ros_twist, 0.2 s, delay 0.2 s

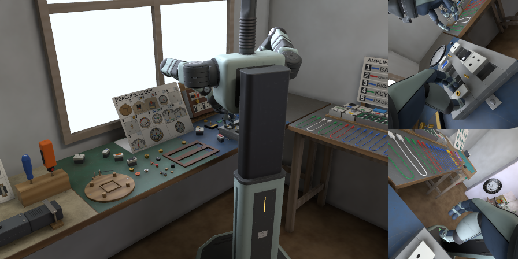R 342 -305 115, -1 0 -100, -89 -46 1, 35, tips 12 15 105, 20 63 105, 5 63 105, -8 34 55. L 389 -74 60, -1 -3 -100, -43 90 -3, 25, tips 11 -20 104, 20 -58 105, 5 -58 104, -8 -36 47. Base. Camera -1213 645 800, 87 -28 -40, -32 -95 -2

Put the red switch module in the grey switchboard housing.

right_twist: {linear: {x: 0.161, y: 0.048, z: -0.001}, angular: {x: 0.01, y: 0.01, z: 1.89}}
right_gripper: {position: 0.035}
right_thumb: {thumb_x: 0.000, thumb_y: 0.000, thumb_z: 0.000}
right_index: {index_x: 0.000, index_y: 0.000, index_z: 0.000}
right_middle: {middle_x: 0.000, middle_y: 0.000, middle_z: 0.000}
right_ring: {ring_x: 0.000, ring_y: 0.000, ring_z: 0.000}
left_twist: {linear: {x: -0.104, y: -0.041, z: 0.221}, angular: {x: 0.00, y: 0.00, z: 0.00}}
left_gripper: {position: 0.050}
left_thumb: {thumb_x: -0.002, thumb_y: 0.035, thumb_z: 0.001}
left_index: {index_x: 0.000, index_y: -0.033, index_z: 0.001}
left_middle: {middle_x: 0.000, middle_y: -0.035, middle_z: 0.001}
left_ring: {ring_x: 0.000, ring_y: 0.002, ring_z: 0.007}
cmd_vel: {linear: {x: 0.000, y: 0.000}, angular: {z: 0.00}}
